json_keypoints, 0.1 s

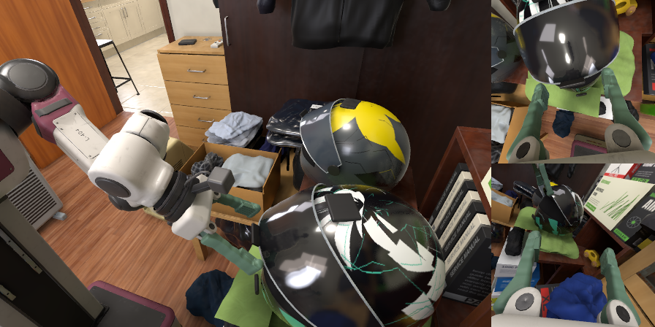R 609 -256 213, 38 92 -3, 88 -36 31, 100. L 586 115 227, 67 25 -70, 35 -94 0, 90. Camera 697 -127 577, -32 72 -62, 93 35 -8
{"right": {"points": [563.2, -366.7, 216.3, 556.1, -234.5, 194.3, 661.8, -277.1, 231.8]}, "left": {"points": [505.7, 84.8, 310.9, 605.5, 62.9, 227.2, 567.4, 166.3, 227.3]}}

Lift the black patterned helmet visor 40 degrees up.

{"right": {"points": [563.1, -366.9, 216.3, 556.0, -234.7, 194.3, 661.8, -277.3, 231.7]}, "left": {"points": [505.6, 84.8, 311.0, 607.0, 58.2, 227.3, 565.6, 170.8, 227.4]}}
